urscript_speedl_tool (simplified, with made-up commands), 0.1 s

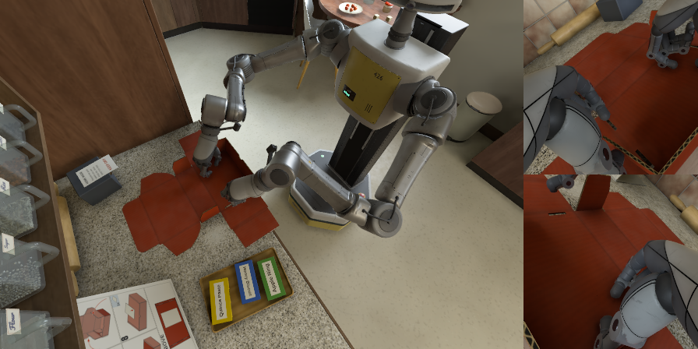R -183 742 476, 6 100 -2, -48 1 -88, 14, tips 16 29 119, 18 71 120, 7 47 78, -11 44 70. L -71 699 346, -9 99 14, 97 5 23, 26, tips 15 -21 122, 17 -79 123, 7 -47 80, -11 -43 71. Base. Camera 1647, 0 85 52, 100 0 0

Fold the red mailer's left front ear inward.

right: speedl(in_tool([0.000, 0.000, 0.000, 0.00, 0.00, 0.00]), a=5)
right: rq_move(199)
right: set_thumb([0.000, 0.000, 0.000])
right: set_index([0.000, 0.000, 0.000])
right: set_middle([0.000, 0.000, 0.000])
right: set_ring([0.000, 0.000, 0.000])
left: speedl(in_tool([0.148, -0.108, 0.033, 0.02, -0.01, 0.90]), a=5)
left: rq_move(196)
left: set_thumb([0.000, 0.000, 0.000])
left: set_index([0.000, 0.000, 0.000])
left: set_middle([0.000, 0.000, 0.000])
left: set_ring([0.000, 0.000, 0.000])
set_base([0.000, 0.000, 0.00])
